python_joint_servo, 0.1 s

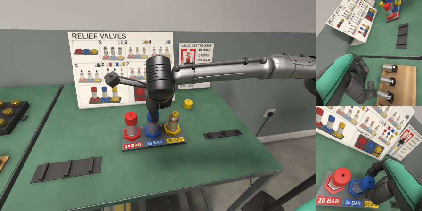R joints 115 52 -106 125 60 -88 101, 486 -169 96, 0 1 -100, 89 -46 0, 28, tips 9 26 123, 24 69 125, 8 70 125, -10 43 56, -22 42 51. L joints 116 75 -101 86 122 -71 -51, 521 361 152, 0 0 -100, -51 86 0, 13, tips 17 -27 107, 17 -67 108, 6 -43 74, -10 -41 66, -22 -40 59. Torso joints 220. Base. Head -22 31. Camera 151 -33 431, 71 -32 -63, -37 -93 6
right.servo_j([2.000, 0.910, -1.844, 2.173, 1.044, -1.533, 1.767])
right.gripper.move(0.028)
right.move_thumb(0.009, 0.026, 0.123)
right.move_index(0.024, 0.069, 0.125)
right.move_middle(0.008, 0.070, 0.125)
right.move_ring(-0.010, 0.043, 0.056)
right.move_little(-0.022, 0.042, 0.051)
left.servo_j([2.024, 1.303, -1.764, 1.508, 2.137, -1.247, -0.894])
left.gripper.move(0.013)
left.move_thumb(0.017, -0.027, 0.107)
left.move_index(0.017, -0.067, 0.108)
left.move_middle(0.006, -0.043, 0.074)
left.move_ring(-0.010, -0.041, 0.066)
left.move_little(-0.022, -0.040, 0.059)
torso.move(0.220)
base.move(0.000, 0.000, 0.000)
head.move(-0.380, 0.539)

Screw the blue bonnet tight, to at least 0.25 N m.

right.servo_j([1.990, 0.876, -1.835, 2.152, 1.064, -1.591, 1.852])
right.gripper.move(0.013)
right.move_thumb(0.025, 0.063, 0.107)
right.move_index(0.021, 0.051, 0.119)
right.move_middle(0.006, 0.050, 0.117)
right.move_ring(-0.011, 0.042, 0.056)
right.move_little(-0.021, 0.041, 0.052)
left.servo_j([2.025, 1.304, -1.764, 1.509, 2.137, -1.247, -0.894])
left.move_middle(0.006, -0.044, 0.073)
left.move_ring(-0.010, -0.041, 0.065)
head.move(-0.378, 0.539)
